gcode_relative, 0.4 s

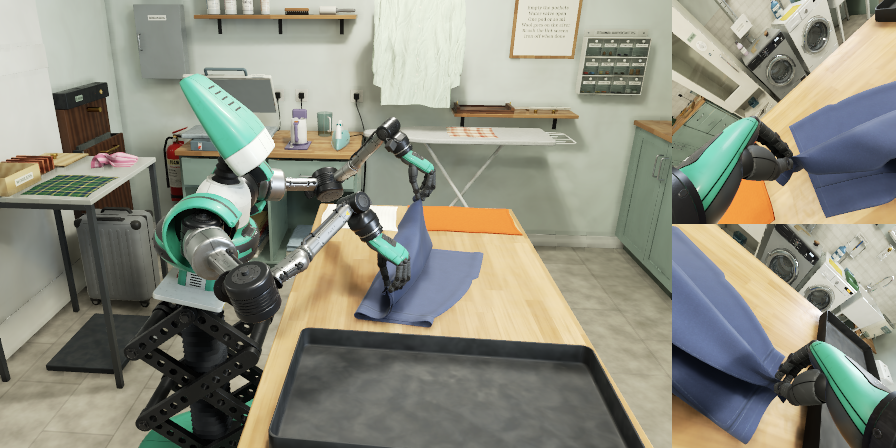R 517 -196 247, -7 0 -100, 99 -10 -7, 1, tips 16 41 125, 22 58 126, 5 57 125, -13 51 121, -28 53 109. L 609 201 341, 0 0 -100, -99 13 0, 0, tips 14 -42 125, 20 -56 127, 5 -54 126, -13 -47 121, -28 -48 109. Base. Camera 478 -1419 879, -7 93 -37, 100 8 0

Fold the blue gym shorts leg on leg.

T1 G91 G1 X-30.4 Y5.0 Z20.8 A0.0 B-0.7 C0.4 S0.0
T2 G91 G1 X-46.5 Y6.2 Z28.7 A0.0 B-0.5 C0.8 S0.0
